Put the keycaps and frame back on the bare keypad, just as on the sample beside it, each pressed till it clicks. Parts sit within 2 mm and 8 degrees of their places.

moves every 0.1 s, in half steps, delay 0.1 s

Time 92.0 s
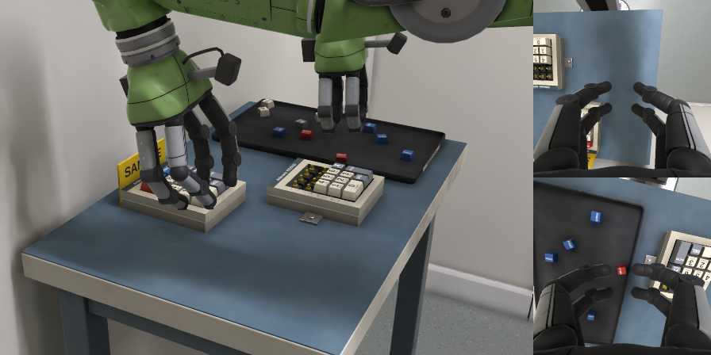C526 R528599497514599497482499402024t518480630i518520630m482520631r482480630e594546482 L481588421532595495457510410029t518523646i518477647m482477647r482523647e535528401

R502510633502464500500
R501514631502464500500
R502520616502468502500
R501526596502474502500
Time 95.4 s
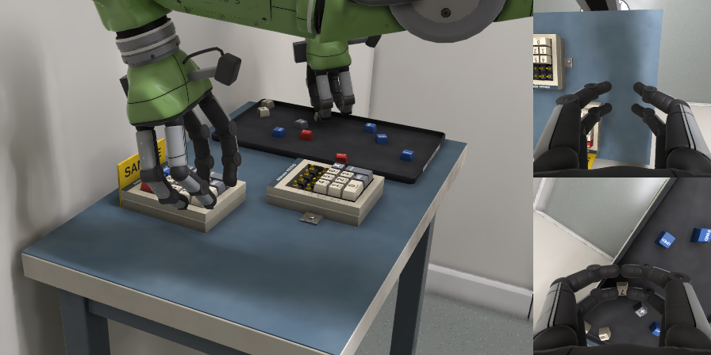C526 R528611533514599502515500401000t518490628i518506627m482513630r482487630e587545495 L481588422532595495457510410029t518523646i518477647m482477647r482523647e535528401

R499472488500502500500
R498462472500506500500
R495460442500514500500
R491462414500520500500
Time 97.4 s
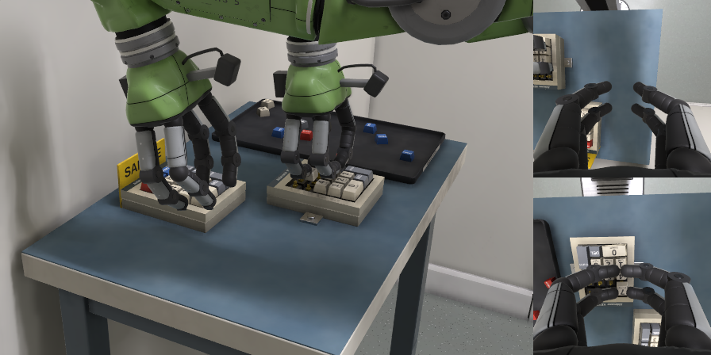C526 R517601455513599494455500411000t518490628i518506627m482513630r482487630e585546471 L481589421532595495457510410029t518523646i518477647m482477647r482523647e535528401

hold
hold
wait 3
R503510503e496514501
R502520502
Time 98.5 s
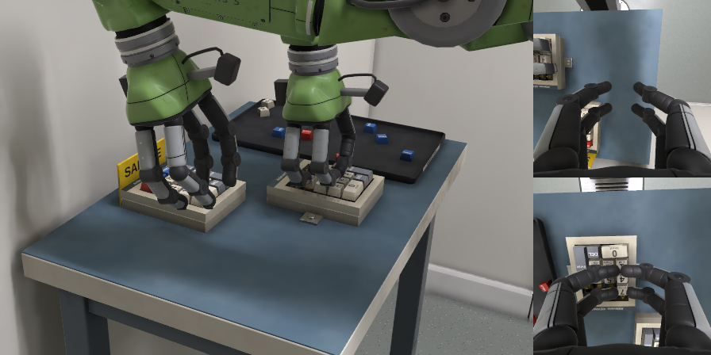C526 R517604455513599493455500411000t518490628i518506627m482513630r482487630e585548471 L481588421532595495457510410030t518523646i518477647m482477647r482523647e535529401

R502500502
R500502502t500498501i500503501m500495497r500505497
Rt500493502i500509503m500502499r500498499
Rt500491502i500513503m500506500r500494500
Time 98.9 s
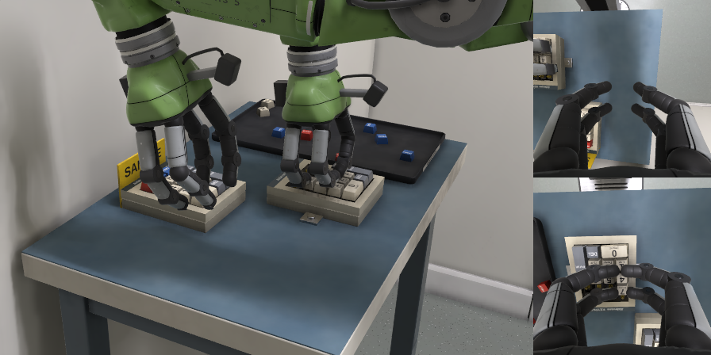C526 R517604455513599493455500411005t518488628i518509628m482513630r482487630e585548471 L481588421532595495457510410030t518523646i518477647m482477647r482523647e535529401

Rt500492502i500511503m500507500r500493501
R502496502m500506501
R501488514
R499482531500502502500
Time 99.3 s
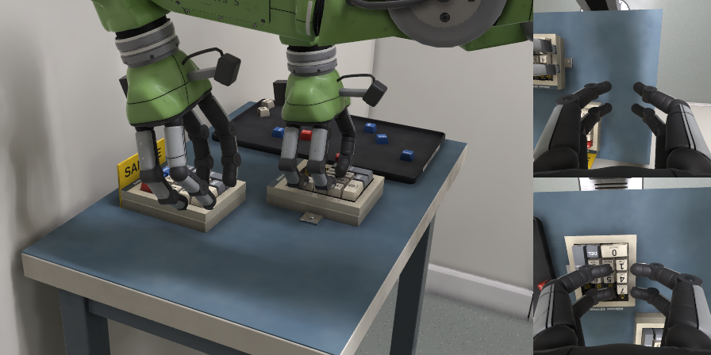C526 R517603456513599493455500411023t518480630i518519630m482520630r482480631e585548472 L481588421532595495457510410030t518523646i518477647m482477647r482523647e535529401

R494480557502504502500i500501500
R494484579502506502500
R491488603502508502500
R488492618503508503500
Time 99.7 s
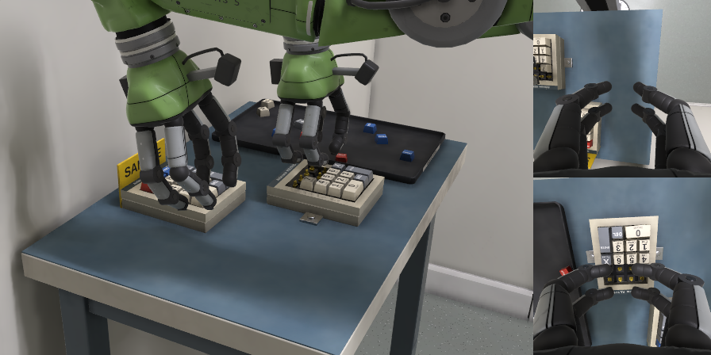C526 R515600471512599493451500413024t518480630i518520631m482520630r482480631e585547476 L481589421532595496457511410030t518523646i518477647m482477647r482523647e535529401

R485494624503508503500
R485496624503510503500
R485498624503510503500
R486502626503508505500
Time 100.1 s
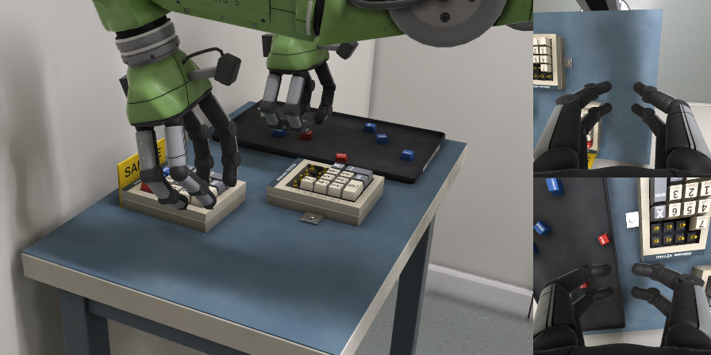C526 R511600497509599494445500416024t518480630i518520631m482520630r482480631e581545485 L481588421532595495457510410030t518523646i518477647m482477647r482523647e535529401

R485504624505508505500
R485508622505508505500
R483510625505510503500
R484514620503510503500
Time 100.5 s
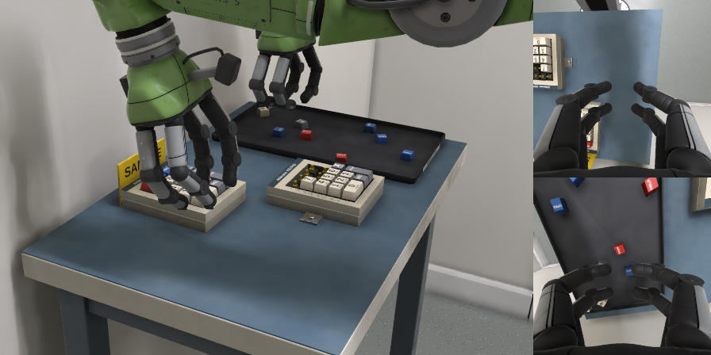C526 R508602523506600495441500420024t518480630i518520631m482520630r482480631e575541496 L481588421532595495457510410030t518523646i518477647m482477647r482523647e535529401

R487518606503508505500
R491522588503506505500
R493524561
R496524536502502502500
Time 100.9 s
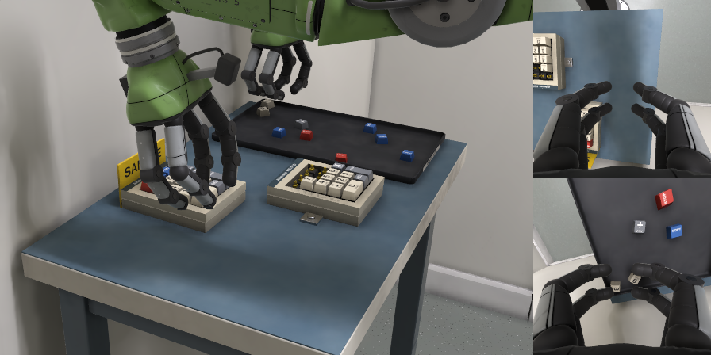C526 R505606542504600496437499422024t518480630i518520631m482520630r482480631e570535506 L481588422532595495457510410030t518523646i518477647m482477647r482523647e535529401

R499518515502502502500
hold
R502498498
hold
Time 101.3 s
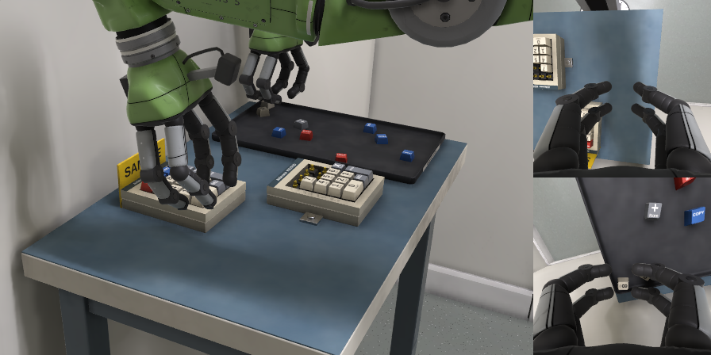C526 R505609544503600496436499423024t518480630i518520631m482520630r482480631e569534507 L481588422532595495457510410030t518523646i518477647m482477647r482523647e535529401

hold
hold
hold
R502498498
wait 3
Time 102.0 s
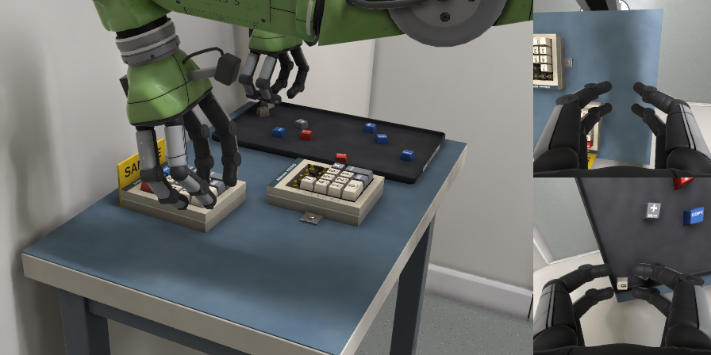C526 R504609544503600497436500423024t518480630i518520631m482520630r482480631e569534507 L481588422532595495457510410030t518523646i518477647m482477647r482523647e535529401

R503510497t500505500i500495500m500495500r500505500
R503520497502502500500
R505516497t500505500i500495500m500495500r500505500
Rt500503500i500495500m500495500r500505500
Rt500503500i500495500m500495500r500505500
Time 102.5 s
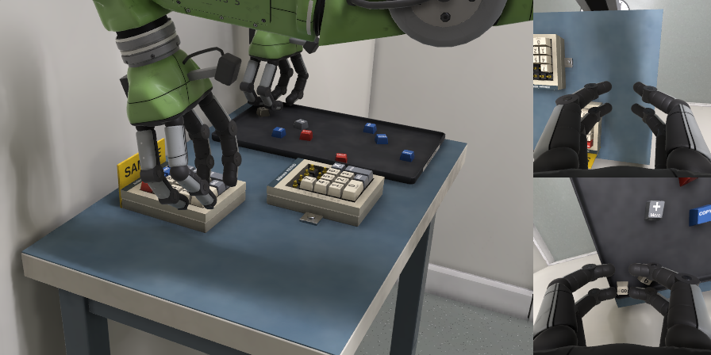C526 R505611544504600498436500423014t518485630i518515631m482515630r482485630e568534507 L481588422532595495457510410030t518523646i518477647m482477647r482523647e535529401

hold
Rt500503500m500499500r500499500
Rt500500499i500498498m500497498r500503498
Rt500501499i500496498m500494497r500506497
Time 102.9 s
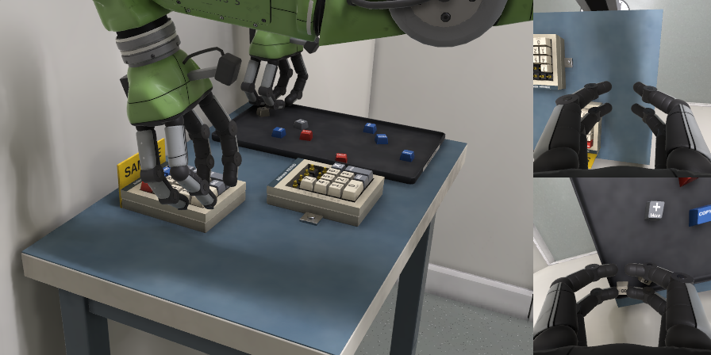C526 R505611544503600498436500423007t518488630i518511630m482513631r482486631e569535507 L481588422532595495457510410030t518523646i518477647m482477647r482523647e535529401

Rt500500498
hold
Ri500499499
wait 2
R502498500
hold
R502492500
